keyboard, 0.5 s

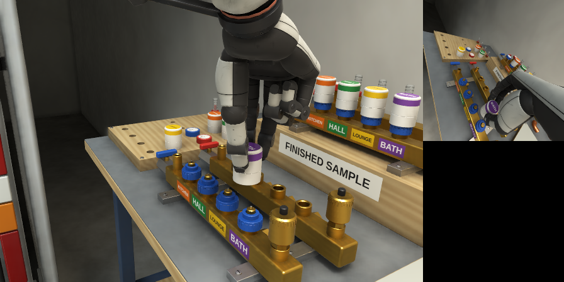R 54 188 478, 0 100 1, 43 -1 90, 30, tips 21 40 176, 33 91 178, 8 91 178, -15 61 80, -31 60 72. Base. Camera 1202, 1 34 94, 100 -2 0

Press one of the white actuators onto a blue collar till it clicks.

> d4 f15 s27 x15
